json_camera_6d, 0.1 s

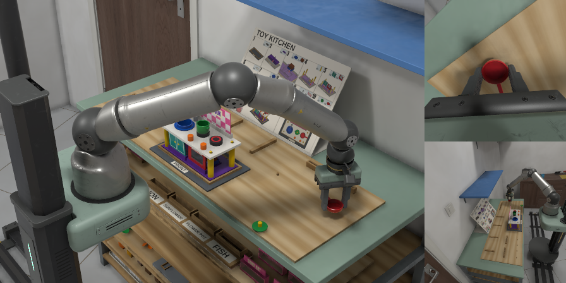R 329 169 1644, 1 84 55, -98 12 -16, 46. Base. Camera 1094, 0 -84 -55
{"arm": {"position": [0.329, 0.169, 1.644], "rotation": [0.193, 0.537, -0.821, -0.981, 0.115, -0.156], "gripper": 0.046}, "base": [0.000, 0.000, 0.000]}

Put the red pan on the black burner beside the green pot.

{"arm": {"position": [0.298, 0.136, 1.649], "rotation": [-0.076, 0.547, -0.834, -0.997, -0.040, 0.065], "gripper": 0.036}, "base": [0.000, 0.000, 0.000]}
